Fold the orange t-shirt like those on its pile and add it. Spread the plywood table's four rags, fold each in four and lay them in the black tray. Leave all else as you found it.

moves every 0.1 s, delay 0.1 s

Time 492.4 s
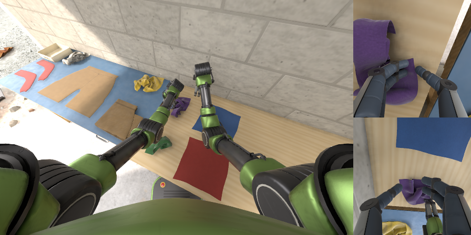C558 R539652399500600500476500403039t500472645i512528647m488528647e547633304 L488688395506600498406507535007t500511643i512488645m488487645e471625309 E500558

Lt500507504i500495503m500495503
L500499498t500508504i500494503m500496502
Lt500500501i500500501m500502500
L501501498t500490496i500508497m500509497
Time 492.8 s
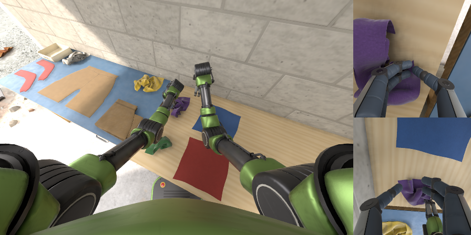C558 R539652399500600500476500403039t500472645i512528647m488528647e546633304 L489688395507600498406507535003t500510643i512490645m488489645e470625309 E500558

hold
Lt500486493i500511495m500512495
Li500508497
Lt500485492i500509496m500514494
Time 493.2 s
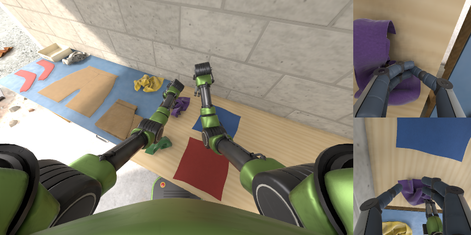C558 R539652399500600500476500403039t500472645i512528647m488528647e546633304 L489689395507600498406507535000t500505641i512496643m488492644e471625309 E500558

L501500498i500509496
Lt500485492m500515494
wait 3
L500497499500501500500
L500493499500503501500
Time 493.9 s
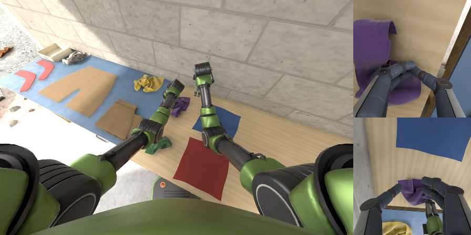C558 R539652399500600500476500403039t500472645i512528647m488528647e546633304 L489689395507600498406507535000t500505641i512499642m488493644e471625309 E500558

L499488499501505501500
L498483500501507502500t500485491i500509496m500515493
L496483501501511502500
L496483502502515503500
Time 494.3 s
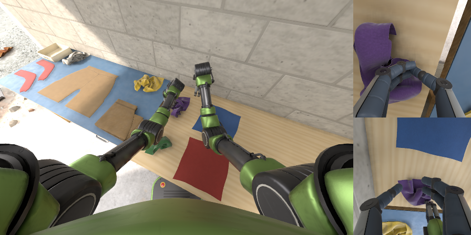C558 R539652399500600500476500403039t500472645i512528647m488528647e546633304 L489685395505600498408506540000t500504641i512499642m488493644e471626308 E500558

L495486502502518503500t500484491
L494487503502520503500
L494489502502518503500
L495490503502514502500m500516493
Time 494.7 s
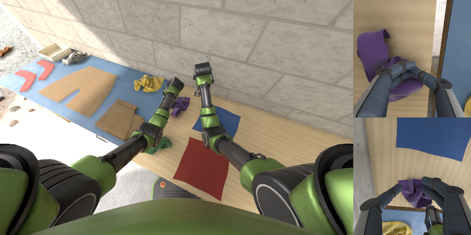C558 R539652399500600500476500403039t500472645i512528647m488528647e546633304 L487681396502600499418502557000t500504641i512499643m488493644e470629306 E500558

L496494501501509502500
hold
hold
hold
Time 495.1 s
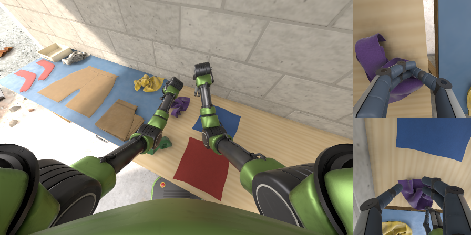C558 R539652399500600500476500403039t500472645i512528647m488528647e547633304 L486679397500600500424500565000t500504642i512499643m488493645e469630304 E500558

hold
R500500499 L499498500500503500500
R500501499 L497497501500508499500
R499503500 L494496503500513499500
R499505501500501500500m500499500 L492495504500518500500
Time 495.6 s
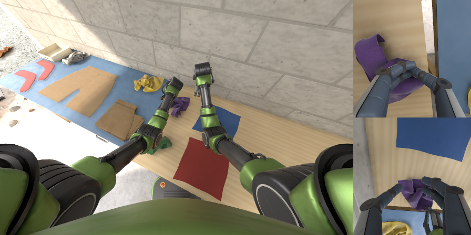C558 R539652399500600500476500403039t500472645i512528647m488528647e546633304 L486679397500600500427500568000t500504642i512499643m488493645e468631304 E500558

R498506502499501500500 L491494505501521500500
R498507503t500501500 L492495505500522500500
R497508504499501500500i500499500 L493495504500523500500
R497509504m500499500 L493496504500523500500
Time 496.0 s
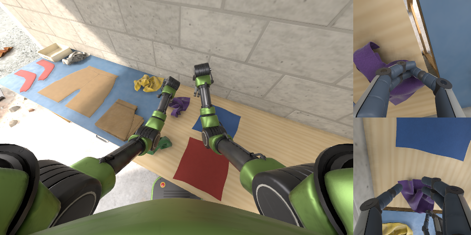C558 R539654400500600499475499403039t500472645i512528647m488527647e546633304 L484678398500600500441500581000t500504642i512499643m488493645e466632303 E500558

R496510505500501500500 L493496504501523500500
R495512507499501501500 L494497503501523500500
R491516511499502501500t500504499i500497499m500497499 L495497503501523500500
R488520515498502501500t500503500i500497500m500498500 L495497503500523500500
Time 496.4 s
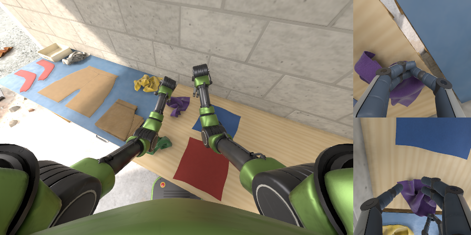C558 R537658401500600498474498403037t500472645i512527646m488526647e546632305 L482677400500600500463500593000t500504642i512499643m488493645e463634302 E500558

R485524518t500506499i500496499m500495499 L496497503500523499500
R483527520498501500500t500502500i500498500m500498500 L497498502500522499500
R481532521498501501500t500504499i500497499m500497499 L498499501500516500500
R481534522498502501500t500508498i500494499m500494499
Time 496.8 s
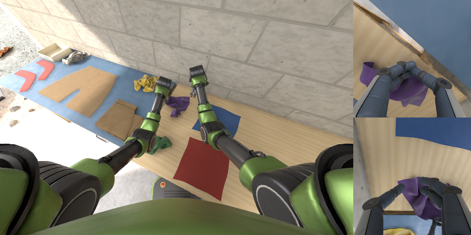C558 R533665407499600496472496404029t500477645i512523646m488523646e544628309 L481676401500600500487500599000t500504641i512499643m488493645e461635301 E500558

R484533519t500501500i500500501m500499500 L499499499500504500500
R488527515t500504499i500497500m500496499
R493518508500501500500t500495502i500502501m500502501
Rm500502501
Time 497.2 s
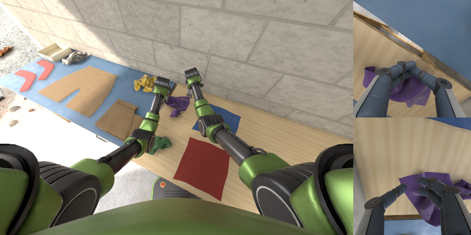C558 R528675413498600493471493405022t500481644i512521646m488520646e541621315 L480676401500600500495500600000t500504641i512499643m488493645e460635301 E500558

hold
hold
hold
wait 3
L500499500
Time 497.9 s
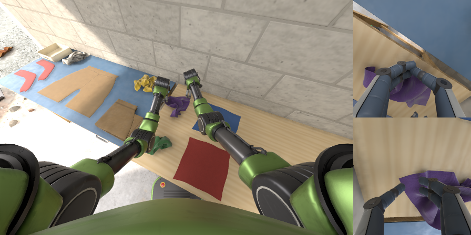C558 R527678415498600494470493405028t500477646i512522646m488521647e541620316 L480676402500600500495500600000t500504641i512499643m488493645e460635301 E500558

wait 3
R499501501500498500500
R497503504501496500500m500501500
R495506507502493500500
R493509510502491500500
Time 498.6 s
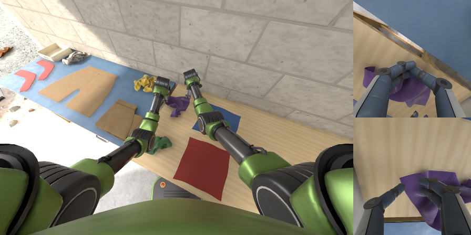C558 R527679416498600494472494404028t500477646i512522646m488522647e541619317 L480676402500600500495500600000t500504641i512499643m488493645e460635301 E500558

R493512509502489499500
R494514508502489499500t500499500i500501500m500501500
R496517505502491500500
R497518503502493500500
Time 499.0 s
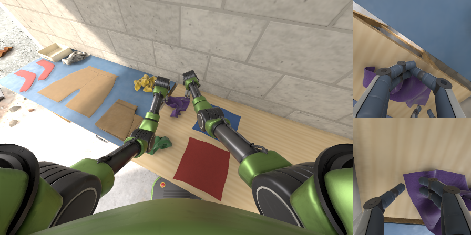C558 R525683419500600495483495402029t500477646i512522646m488522647e540616319 L480676402500600500495500600000t500504641i512499643m488493645e460635301 E500558

R498516501
R499513499501497500500
hold
hold
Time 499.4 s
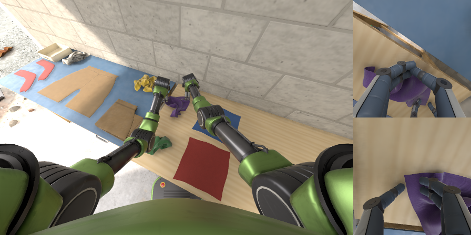C558 R524688420500600497488497401029t500477645i512523646m488523647e540613321 L480676402500600500495500600000t500504641i512499643m488493645e460635301 E500558

hold
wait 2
R500502497t500504499i500497499m500497499
Rt500509497i500493498m500492498
Rt500514495i500489497m500488497
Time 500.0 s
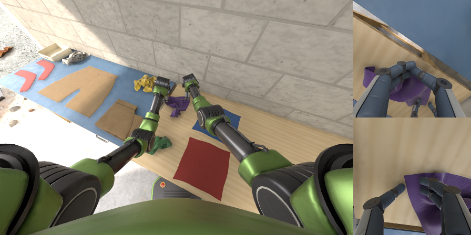C558 R524688420500600498489498401026t500478645i512522646m488522646e540613321 L480676402500600500495500600000t500504641i512499643m488493645e460635301 E500558

Rt500513495i500490497m500490497
Rt500503500i500497500m500497500
Rt500497503i500501502m500501502
Rt500495503i500503502m500503502
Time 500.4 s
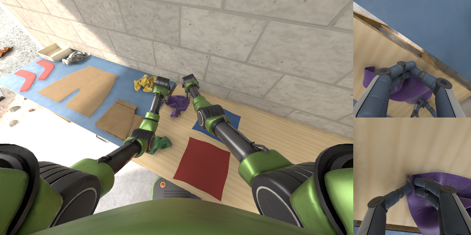C558 R524689420500600497489497401005t500491640i512512643m488512644e540613321 L480676402500600500495500600000t500504641i512499643m488493645e460635301 E500558

Rt500495503i500503502
Rt500495502i500504502m500503502
R500500496t500495503m500504502
Rt500498502i500500502m500501502
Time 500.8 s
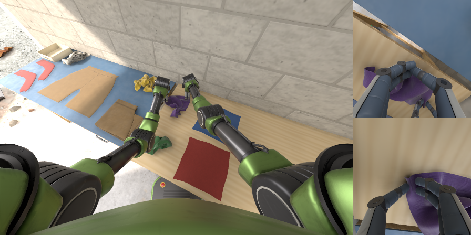C558 R524688420500600497489497401013t500485644i512515646m488515646e540613321 L480676402500600500495500600000t500504641i512499643m488493645e460635301 E500558

Rt500504499i500497499m500496499
R501502496t500513495i500490497m500489496
Rt500515493i500489495m500488495
Rt500512495i500490497m500490497
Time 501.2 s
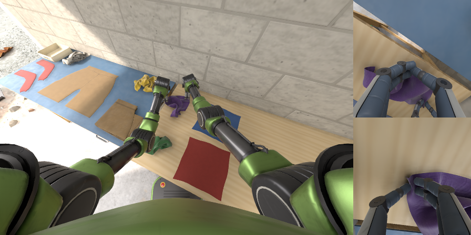C558 R524688420500600497489497401001t500492642i512510644m488509644e540614321 L480676402500600500495500600000t500504641i512499643m488493645e460635301 E500558

Rm500493498
Rt500507497
R500500497t500507497i500495498m500494498
Rt500513494i500490496m500489496
Rt500514493i500489495m500488495
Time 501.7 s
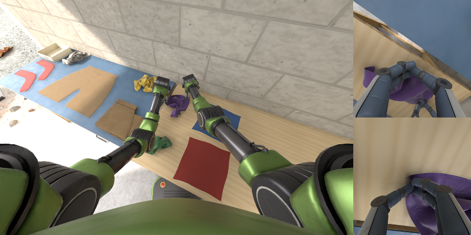C558 R524688419500600497489497401000t500493642i512508644m488508644e540614320 L480676402500600500495500600000t500504641i512499643m488493645e460635301 E500558

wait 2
Rt500516492i500487495m500487494
R500500497t500516491i500487494
Rm500486494
Rt500516491i500486494
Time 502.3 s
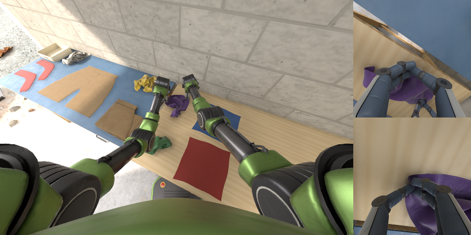C558 R524688419500600497489497401000t500494642i512507644m488507644e540614320 L480676402500600500495500600000t500504641i512499643m488493645e460635301 E500558

hold
hold
R501492497501500500500 L500496499501500500500
R501482495503500500500t500517491 L500492500502499500500
R501468493504501500500 L499484500
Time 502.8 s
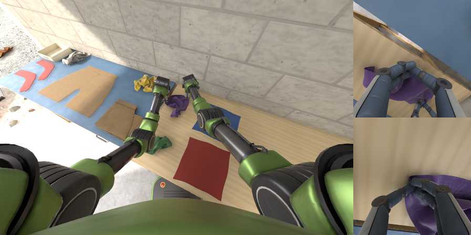C558 R524688419500600497489497401000t500494642i512507644m488506644e540615319 L480676402500600500495500600000t500504641i512499643m488493645e460635301 E500558

R501456489505501500500 L499476500503498500500
R502449486506501500500 L498469499504498500500
R502447484506500500500m500486493 L497465499504498500500
R502447483506500500500 L496463498505499500500
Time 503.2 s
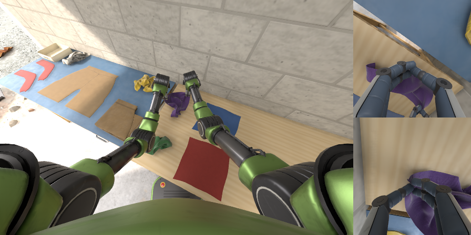C558 R524675416500600503488503401000t500495642i512507644m488506645e541624313 L480669402500600503493497600000t500504641i512499643m488493645e460635301 E500558

R502447481506500500500 L495460497505499500500
R502448480505500500500 L494458496506499500500
R502449478505500500500 L494456495506499500500
R502449478505500500500 L494455494505500500500
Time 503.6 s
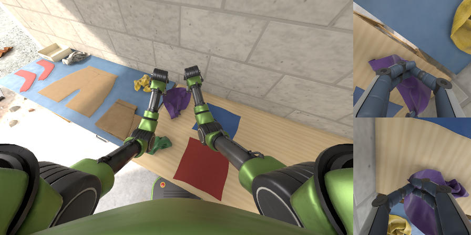C558 R525659411500600510488510401000t500495642i512507644m488506644e541629307 L478656402500600509492491599000t500504641i512499643m488493645e460635301 E500558

R502449477505500500500 L494455493505500500500
R502449477505500500500 L494454492505500500500
R502449476505500500500 L495454491505499500500
R502450476505500500500 L495453490506499500500
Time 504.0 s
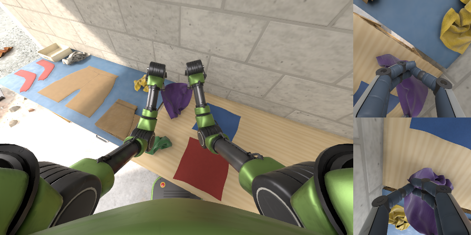C558 R526643404500599516488516402000t500495642i512507644m488506644e541632305 L476642400500599515492485599000t500504641i512499643m488493645e460635302 E500558

R502450476506500500500 L496452488506498500500
R502450476506500499500 L497451486507498500500
R502450476507500499500 L498451483507498500500
R502450476507500500500 L498451480507498500500
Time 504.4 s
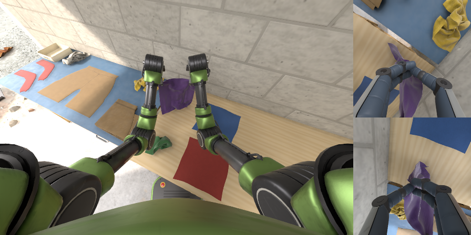C558 R526627397500597522488522403000t500495642i512507644m488506644e541633304 L475627397500598522490478597000t500504641i512499643m488493645e461633304 E500558

R503452476507500500500 L498451479507498500500
R503459479506500500500 L499457480506499500500
R502468483 L499466483505499500500
R501480489503500500500 L499479488
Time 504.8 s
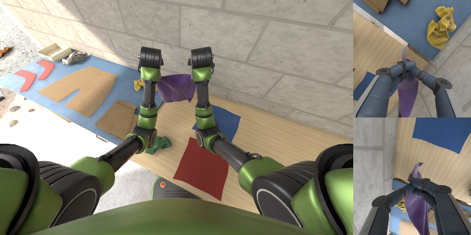C558 R527613391500596530488529405000t500495642i512507644m488506645e539632305 L475613391500596529488471595000t500504641i512499643m488493645e462632305 E500558

R500489494 L500489494
hold
R500498499500500500500
R500498499
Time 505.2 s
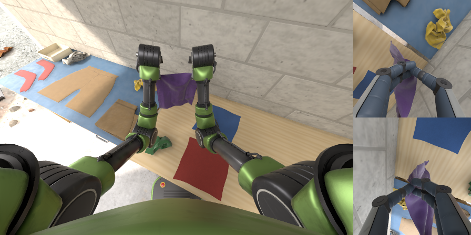C558 R527609389500595531488531406000t500495642i512507644m488506645e539631305 L475609389500595531488469594000t500504641i512499643m488493645e463631306 E500558

L500499498
hold
hold
hold
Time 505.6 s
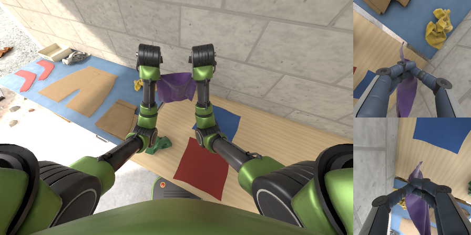C558 R527609389500595531488531406000t500495642i512507644m488506645e539631306 L475609389500595531488469594000t500504641i512499643m488493645e463631306 E500558

hold
hold
hold
hold
